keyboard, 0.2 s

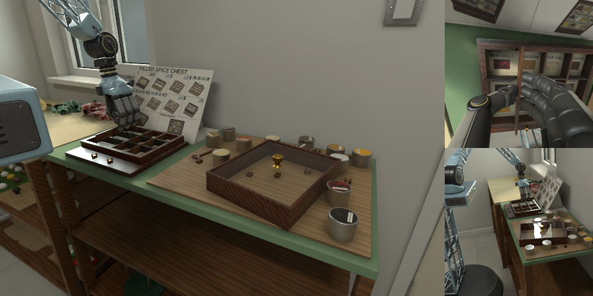R -373 298 917, 14 99 -3, 87 -13 -48, 0, tips 0 -11 174, 30 11 177, 0 11 177, -30 10 178. Base. Camera 381, 0 40 92, 100 0 0

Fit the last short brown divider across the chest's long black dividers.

> a2 f1 l1
